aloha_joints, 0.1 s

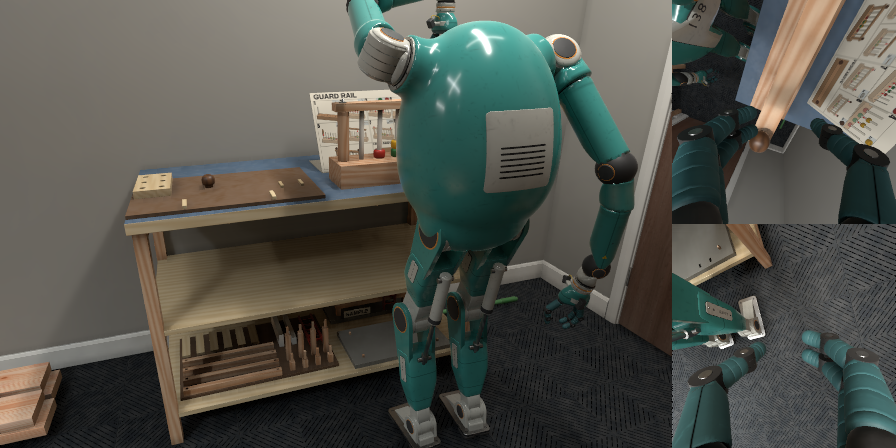R joints -33 17 -15 51 136 -15 -14, -98 -324 413, 30 13 -94, -24 -95 -21, 39, tips 0 -29 145, 12 28 147, -12 28 147. L joints 120 21 -64 81 111 -102 -69, 344 -112 1172, 1 0 -100, 94 35 1, 59, tips 0 38 145, 12 -38 146, -12 -37 147. Torso joints 486. Base. Camera -1053 707 1237, 89 -29 -37, -31 -95 -1
[2.094, 0.362, -1.114, 1.413, 1.930, -1.779, -1.204, 0.47, 0.000, 0.038, 0.145, 0.012, -0.038, 0.146, -0.012, -0.037, 0.147, -0.574, 0.305, -0.258, 0.898, 2.377, -0.256, -0.251, 0.31, 0.000, -0.029, 0.145, 0.012, 0.028, 0.147, -0.012, 0.028, 0.147, 0.486, 0.000, 0.000, 0.000]

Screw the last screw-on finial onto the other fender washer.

[2.032, 0.549, -1.122, 1.607, 1.968, -1.770, -0.998, 0.47, 0.000, 0.038, 0.145, 0.012, -0.038, 0.146, -0.012, -0.038, 0.147, -0.575, 0.305, -0.260, 0.897, 2.377, -0.256, -0.250, 0.31, 0.000, -0.029, 0.145, 0.012, 0.028, 0.146, -0.012, 0.028, 0.146, 0.486, 0.000, 0.000, 0.000]
